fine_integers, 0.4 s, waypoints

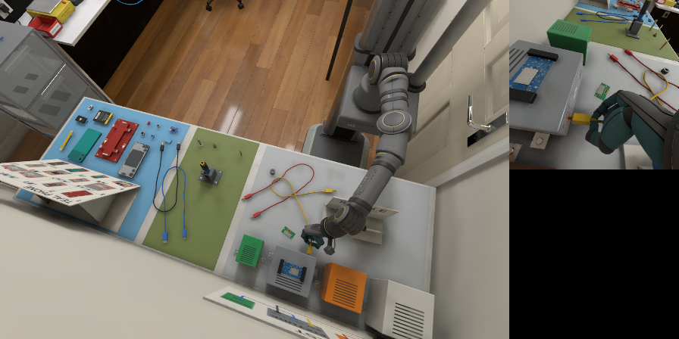R 691 -92 32, 50 21 -84, -32 -86 -40, 0, tips 12 35 88, 16 45 91, 5 38 52. Base. Camera 800 -199 900, -34 -18 -92, -31 95 -7
69125,-9181,3194,-26711,5966,-6660,0,1245,3467,8829,1597,4521,9079,533,3761,5232,0,0,0

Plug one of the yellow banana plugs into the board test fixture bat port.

70091,-8923,3337,-26685,5882,-6711,0,1705,4918,7929,1911,2913,8025,530,3765,5227,-31,1,0
